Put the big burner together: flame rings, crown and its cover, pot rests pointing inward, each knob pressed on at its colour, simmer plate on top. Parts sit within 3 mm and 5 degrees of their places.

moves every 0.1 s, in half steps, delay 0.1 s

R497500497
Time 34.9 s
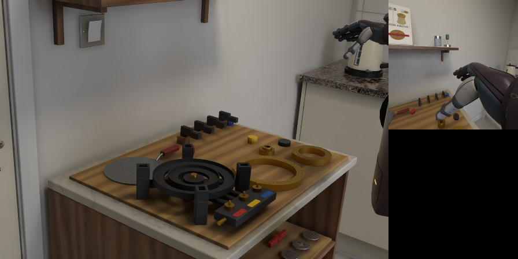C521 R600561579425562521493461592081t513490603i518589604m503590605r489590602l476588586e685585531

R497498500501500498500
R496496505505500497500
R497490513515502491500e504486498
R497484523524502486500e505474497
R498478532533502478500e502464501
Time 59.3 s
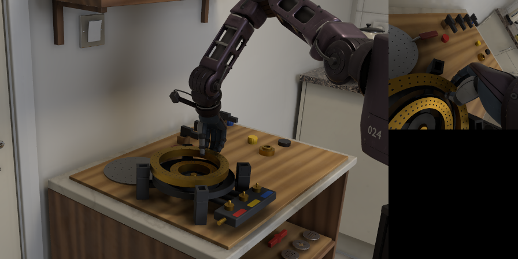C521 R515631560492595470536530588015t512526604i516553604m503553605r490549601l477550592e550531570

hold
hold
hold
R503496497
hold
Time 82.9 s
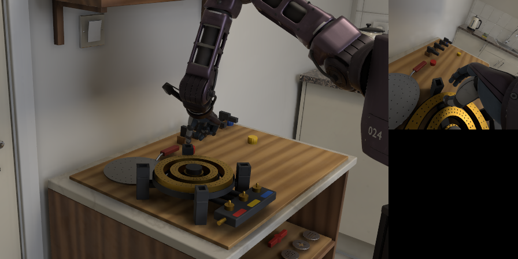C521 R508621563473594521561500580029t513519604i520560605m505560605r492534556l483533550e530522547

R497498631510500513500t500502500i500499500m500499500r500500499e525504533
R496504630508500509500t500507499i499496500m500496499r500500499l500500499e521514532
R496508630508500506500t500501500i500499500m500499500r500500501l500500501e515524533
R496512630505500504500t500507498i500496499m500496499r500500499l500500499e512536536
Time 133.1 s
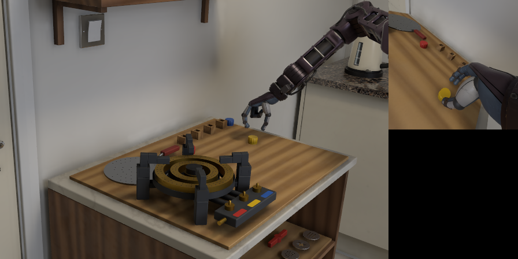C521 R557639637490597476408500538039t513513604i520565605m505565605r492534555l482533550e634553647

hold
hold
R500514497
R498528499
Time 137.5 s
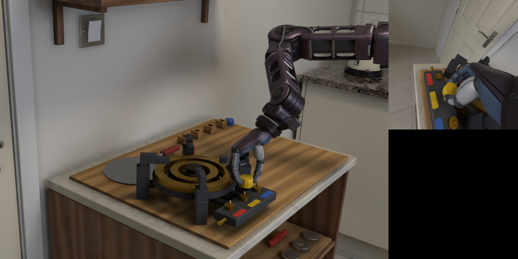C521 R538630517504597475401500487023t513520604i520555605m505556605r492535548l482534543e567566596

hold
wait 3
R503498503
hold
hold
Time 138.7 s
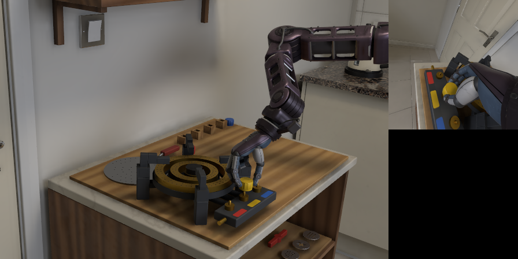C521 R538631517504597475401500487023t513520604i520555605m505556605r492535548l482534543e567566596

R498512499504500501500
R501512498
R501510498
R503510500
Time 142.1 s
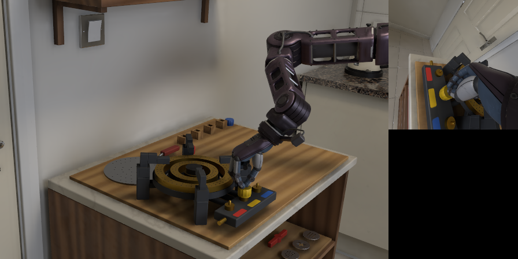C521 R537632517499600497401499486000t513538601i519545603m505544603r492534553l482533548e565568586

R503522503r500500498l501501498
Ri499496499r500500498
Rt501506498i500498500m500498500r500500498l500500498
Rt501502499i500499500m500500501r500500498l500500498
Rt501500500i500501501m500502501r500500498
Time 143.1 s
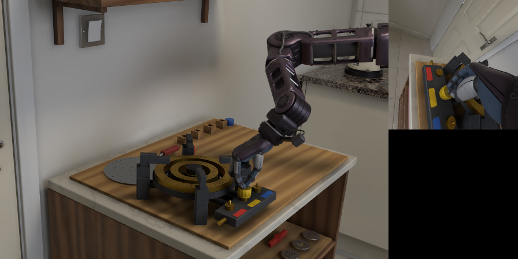C521 R538632517499600497401499486000t513536602i519546604m505546604r492534549l482534544e565568587

R506422569482522501500t500482501m500516501
R508432596477526500500r500500502
R505448615477528500500
R504464623477528500500
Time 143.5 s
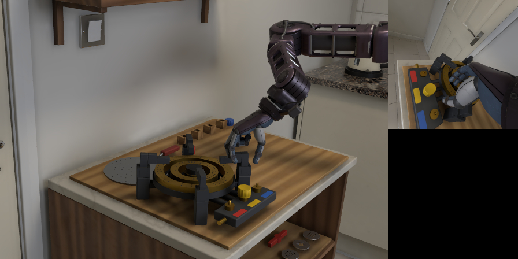C521 R538619529499599486400499500037t513515604i520565605m505565605r492533554l482533550e569562602

R504476629479528501500r500500501e582466615
R507486629480528502500e591474604
R508494627482528503500
R505502627483528505500
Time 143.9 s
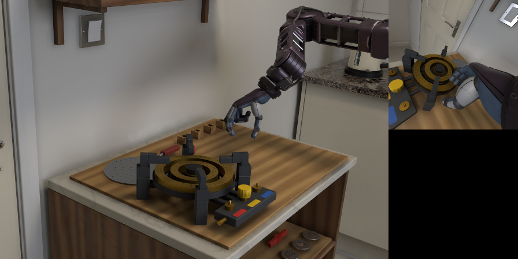C521 R538614554494596472402500519040t513513604i520566605m505565605r492533555l482533550e585555625

R505506627488528506500
R504508629489528504500
R505512625492528504500e586494540
R504516626495528503500e581500534
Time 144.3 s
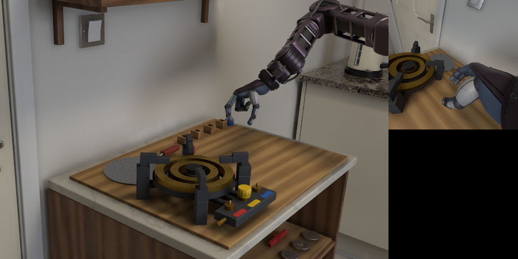C521 R539614580485592464407500538040t513513604i520566605m505565605r492533555l482533550e605550638

R504518623495528503500
R504520626496528502500
R504522623500530500500
R504522623503530500500
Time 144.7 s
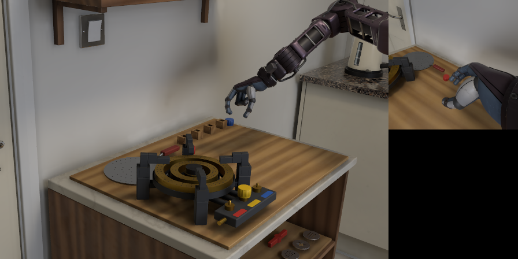C521 R539618606476590464417500555040t513513604i520566605m505565605r492533555l482533550e620550644

R503526621504530498500
R503528621505528497500
R502528619507528495500e502508501
R502530619508528493500
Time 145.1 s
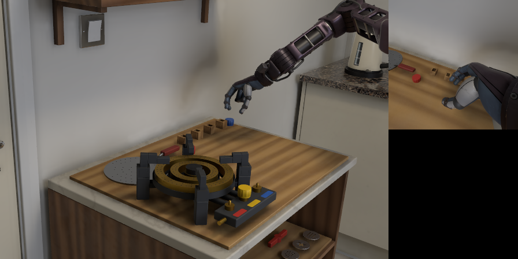C521 R539623632470591471429500571040t513513604i520566605m505565605r492533555l482533550e625550645

R503534618508530491500
R503536618509530489500
R501538614509528489500
R502538607507526488500
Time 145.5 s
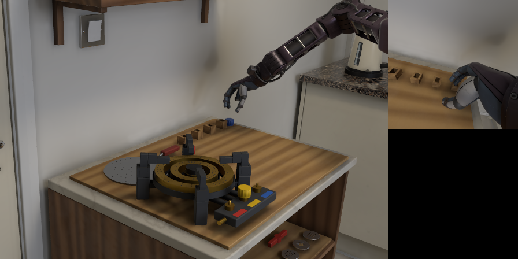C521 R540629654471593479443500582040t513513604i520566605m505565605r492533555l482533550e621551645

R500534590506522489500
R500526564505518494500e453524485
R498518537505512497500e468524489
R502508517e484516495
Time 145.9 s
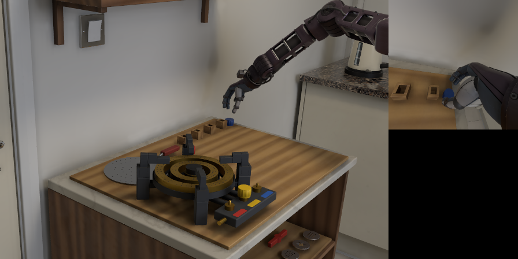C521 R540637676475596488458500591040t513513604i520566605m505565605r492533555l482533550e611553641

R500502503501502498500e491506495
hold
hold
hold
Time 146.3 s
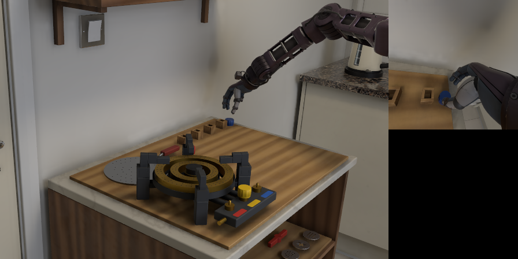C521 R540639679476596490461500592040t513513604i520566605m505565605r492533555l482533550e609555641

hold
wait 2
R501498493
hold
hold
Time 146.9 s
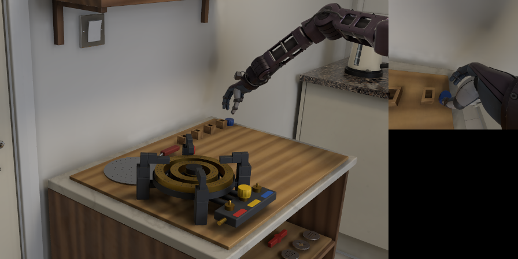C521 R540639678476596490461500592040t513513604i520566605m505565605r492533555l482533550e609555641

hold
R504514495
R507528495
R505536494
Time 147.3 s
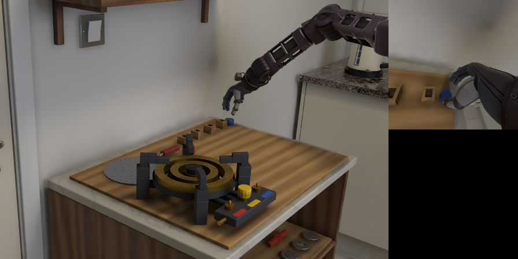C521 R540641678476596490461500592040t513513604i520566605m505565605r492533555l482533550e609555641

R504536495501502498500t500505500i500495500m500495500
R501532496
R501526496t500505500m500495500e495532496
R503516497t500504500i500496500m500495500
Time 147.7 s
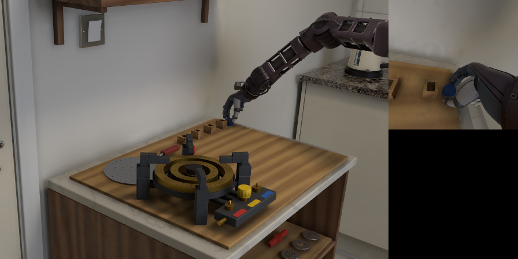C521 R541647678476597490462500592033t513517604i520562605m505562605r492533555l482533550e608561640

R504504498500500500500t500504500i500496500m500495500
R503498497t500504500i500496500m500495500
Rt500499500i500496501m500500499
Ri500496500
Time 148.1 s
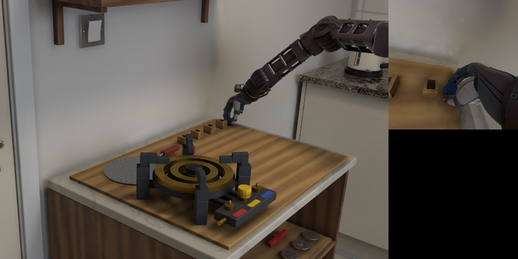C521 R541649678476597490462500592026t513519605i520558605m505558606r492533555l482533550e609564640

Rt500509498i499498499m500495498
Rt501518496i499496498m500491498r500500498l500500498
Rt501515497i499497499m500493499l501500498
R501486496t501516496i499494499m500492498r500500497
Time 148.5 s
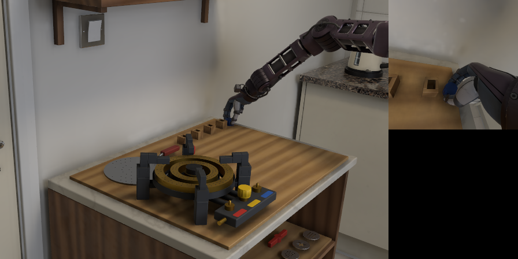C521 R541649678476597490462500592024t513520604i520557605m505557605r492533554l482533549e608564640

R502464494500498500500t501515496m500491497l501501498
R503438484500490500500t501514496r500500498
R503414464500478500500i499494498r500500498l500500498
R504400441500468500500t501515496i499493498m499490496r500500498l500500498e537414509
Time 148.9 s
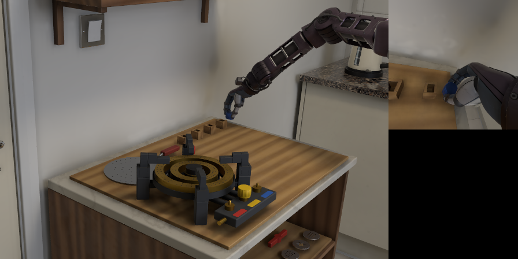C521 R541641677477597489458500591024t513521604i520557605m506557606r492533551l483534547e610558641

R504398418500462500500t501517495m499489496r500500498
R502406404499460502500t501520494i499492498r499500498l500500498
R504414393499460502500t501521494m500489496r499501498
R503424387500460500500l500501498
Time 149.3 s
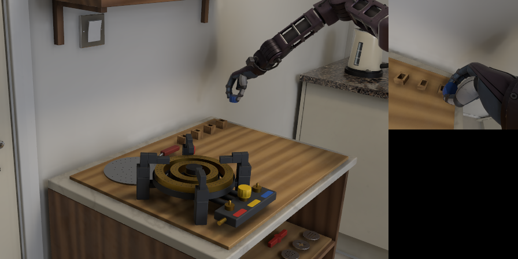C521 R541623663480597485439500579023t513521604i520556605m505557605r492533549l482534545e618540642

R504432380498460499500
R504442377497460500500
R505448373497458500500i499491497m500488495r500501499l500501499
R506456371498460499500
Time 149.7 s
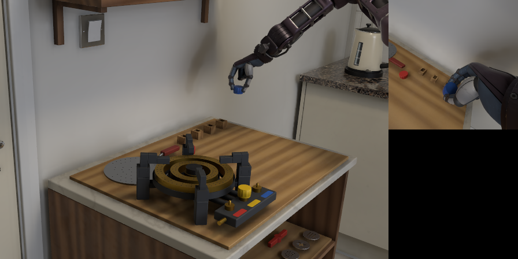C521 R542608637485597479418500557023t513521604i520556605m505557605r491534548l482534543e622527639

R505462369500460500500
R505468366499460502500
R504476367497460500500i498492498r500501500
R505482366498460499500
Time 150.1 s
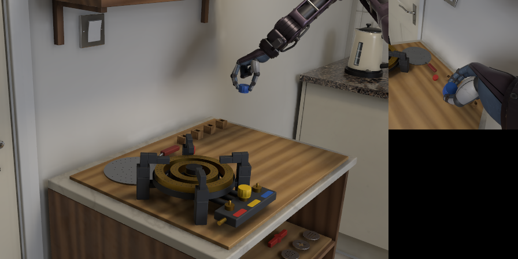C521 R544601611491597476405499532023t513521605i521556605m506557605r492535547l482535542e622521636

R504488364498460499500e458506489
R504496364498460499500e449518490
R505504366497460500500e437524486
R505512366499460502500e427532482
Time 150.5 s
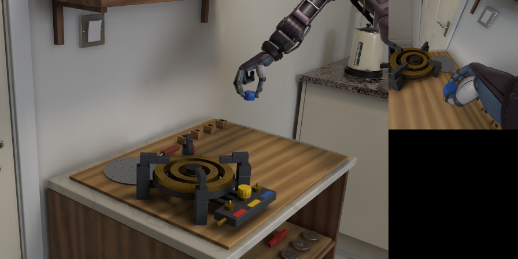C521 R544599588499597475400500508023t513521605i520556605m506557605r492536547l482535542e614521633

R505520366499460502500e419546479
R505532369500460500500
R505542373500460500500
R502556379500462500500
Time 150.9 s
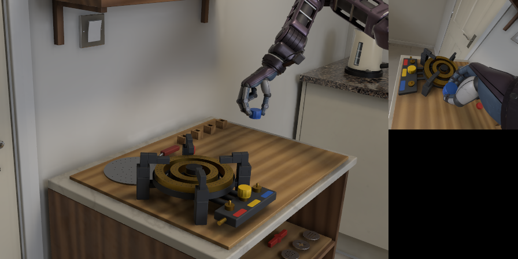C521 R546603561505597475402500480023t513521605i520556605m506557605r492536547l482535542e598529628

R505568386497462500500
R504580398497462500500
R503590413499462502500
R503582436500468500500
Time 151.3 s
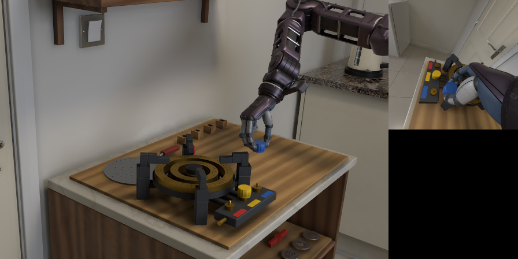C521 R547618536513597477413500451023t513521605i520556605m506557605r492536547l482535542e581547619

R504564460500478500500
R503542477499486502500
R503520490
R503506497
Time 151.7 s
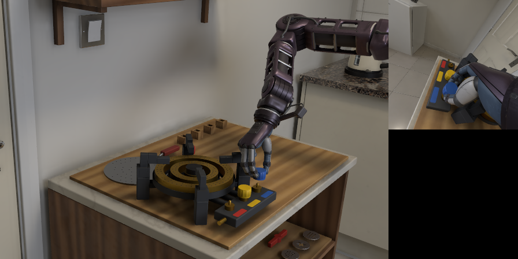C521 R547630529516596479420500439023t513521605i520556605m506557605r492536547l482535542e575560612

R501502498500500500500
R501500498
hold
hold
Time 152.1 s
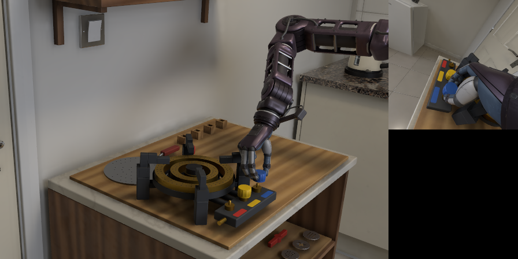C521 R547631529516596479421500439023t513521605i520556605m506557605r492536547l482535542e575561611

hold
hold
R503500503
hold
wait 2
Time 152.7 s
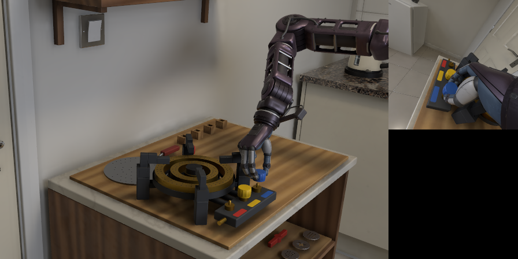C521 R547631529516596479421500439023t513521605i520556605m506557605r492536547l482535542e575560612

hold
R500504500502500501500
R500508500502500504500
R500512500502500507500
R501512498
R503512500502500504500
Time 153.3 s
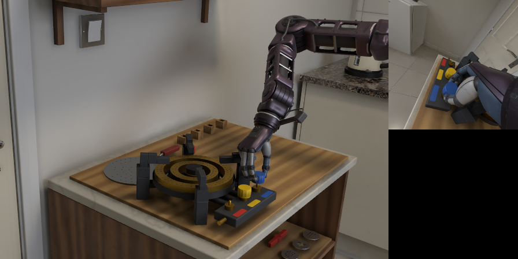C521 R547632529514597480421499439023t513521605i520556605m506557605r492536547l482535542e575561611

R503510500
R501510498
R501508498t500510498i500496499m499494498
Rt499500500i500499500m500499500
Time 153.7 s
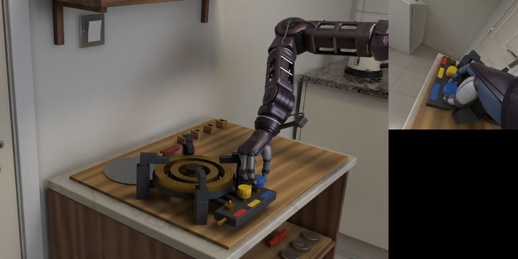C521 R547635529512597481421498439023t513521605i520556605m506557605r492536547l482535542e574562611

Rt500498500i500502500m500502500
Rt500496500i500505500m501504500
Rt500495500i500507500m500506500r500500501l500499501
Rt500497500i500505500r500497503l500498504
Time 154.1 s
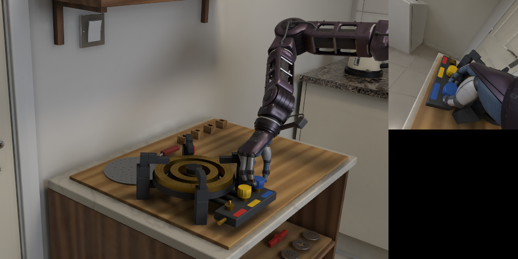C521 R547635529512597481421498439030t513517605i520560605m506560605r492536547l482535542e574563611

Rr500498505l500499503
Rr500499503l501498503
Rr500500502l501499504
Rr500501503
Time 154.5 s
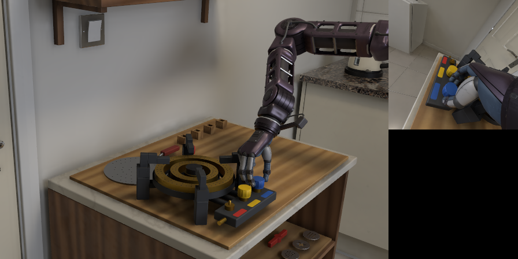C521 R547635529512597481421498439036t513515605i520563605m506564605r492534551l482533546e574563611

hold
Rt500501500r500500503
Rl500500501
hold
R501490498
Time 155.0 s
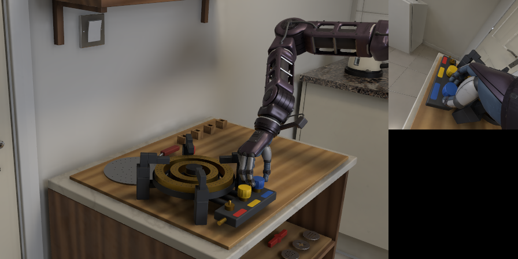C521 R547635529512597481421498439036t513515605i520563605m506564605r492534555l482532550e574563611

R503478500
R503474500
R501478498t500507500i500495501m500494500
R501486496509500505500t500513500i500489501m500487500
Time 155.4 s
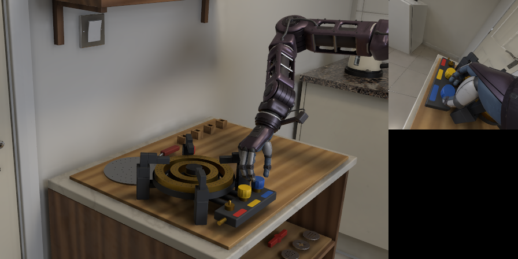C521 R547632529512597481421498439035t513516605i520563605m506564605r492534555l482532550e575561611

R502494494520500511500t500513500i500488500m500487500
R503500493524500514500t500503499i499497499m500498499
R503500493523500516500t501510497i499494498m499495498r500500499l500500499
R503500497515500510500t500504499i500497499m500497499r499500500l500501500
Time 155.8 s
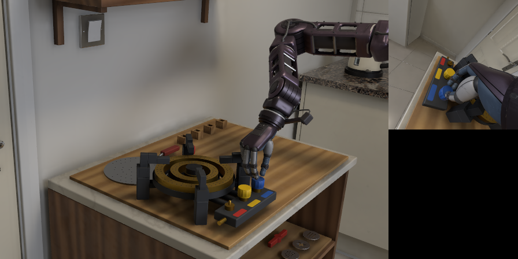C521 R547631529506599491421500439012t513527605i520553605m506552605r492534555l482532550e574563610

Rt501511497i499493499m500493498r500500498l500501499
R503506500502500501500t501514495i499492498m500492497r500500497l501500498
R501512498t502515493i499492497m499492496l501500498
R501516498t499495502i501502501m500502502r500500502l500500501
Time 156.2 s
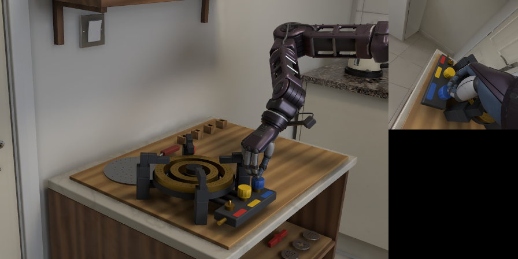C521 R547631529502600498421500439000t514539601i519546604m505545603r492534553l482533548e573565608

R501516498t499494502i500502501m500503502r500500501l500500501
R503520500r500501500l500500499
R504524501t499492503i501503502m500504503r500500501l500500501
Rt500493503i501504502m500504502
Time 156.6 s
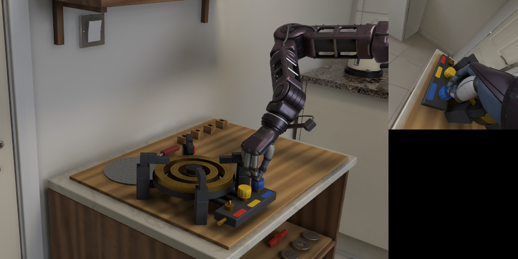C521 R547632529501600497421499439000t513537602i519546604m505545603r492534553l482533548e573566608

R504524501t500500501i500501500m500500501r500500501l500500501
Rt501507497i500498499m500497499r500500498l500500498
R503524500t501506498l501500498
Rt501505499i500498500m500498500r500500498l501500498
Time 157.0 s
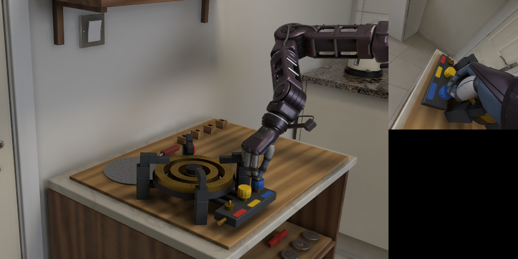C521 R547632529500600497421498439000t513538602i519546603m505545603r492534554l482533548e573566608

R503512500t500502499i500499500
R504492501503502497500t500497501i500503501m500503501r500500501l500500501
R497462510495510493500t499483503i501513502m500514502r500500502
R487426528484524487500t499476503i502519502m500521502
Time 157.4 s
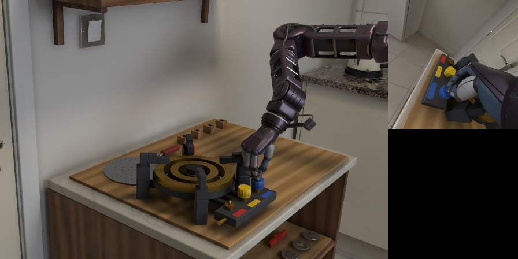C521 R547631529502600497420500439000t513537602i519547604m505546604r492534553l482533548e573566608

R476414555476536486500i500516501r500500502l500500502
R466424581471542485500t500488500
R454448599470544486500e556412558
R447472611470546489500
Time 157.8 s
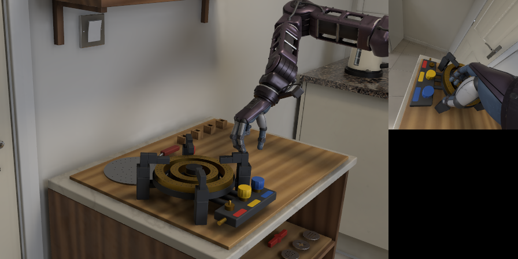C521 R541616541509597479408500461038t512514605i520565606m505565606r492534555l482533550e579550617

R447496614475546493500
R447510614478546495500
R448520612483546499500
R451530609489546501500
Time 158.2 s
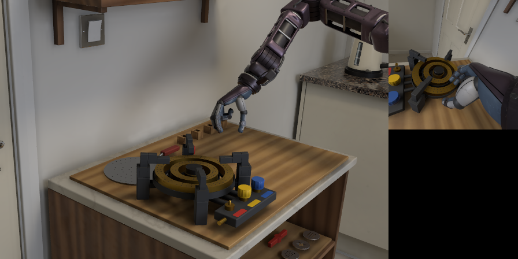C521 R531615561505592461401500488040t512513605i520565606m505566606r492534555l482533550e589540625

R451538606494544501500
R450544604497546500500
R451548599500546500500
R452552598506546499500
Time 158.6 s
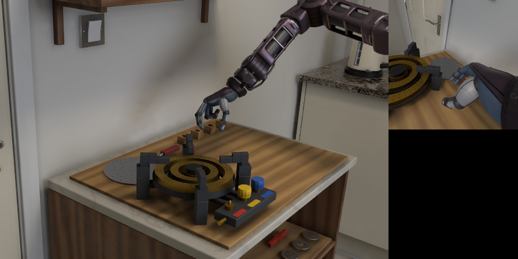C521 R520622583492589456402501520040t512513605i520565606m505566606r492534555l482533550e592544629

R455556595510544498500
R457558586510542498500
R466552568508536496500
R475540547508528496500
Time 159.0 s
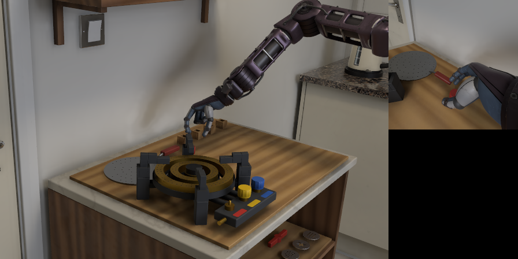C521 R510633603481591463412501548040t512513605i520565605m505566606r492534555l482533550e588551627

R487526526507518498500
R494512511
R499504502
hold
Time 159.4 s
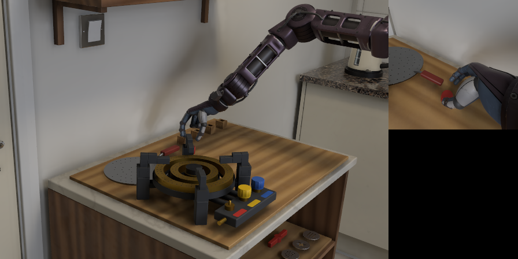C521 R506639610477593470420500560040t512513605i520565605m505566606r492534555l482533550e584555623

R501500498
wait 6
R501498496
hold
R503500497
hold
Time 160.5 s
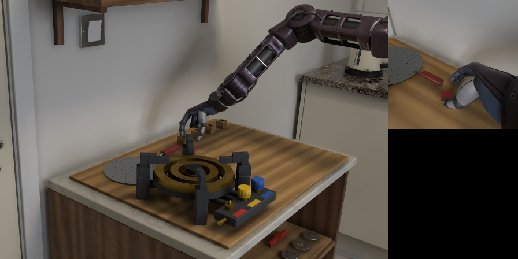C521 R506640610477593470420500560040t512513605i520565605m505566606r492534555l482533550e584555623

R501502498
R504520498500502500500
R504538498t500506500i500495500m500494500
R504546498
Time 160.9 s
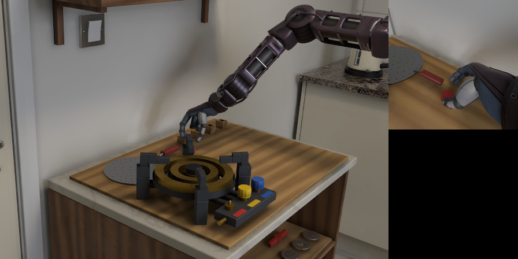C521 R506641610477593470420500560040t512513605i520565605m505566606r492534555l482533550e583556623

R503542500t500506500i500495500m500494500
R501524498t500505500i500494500m500494500
R503508497t500504500i500494500m500494500
Rt500499500i500494500m500499500
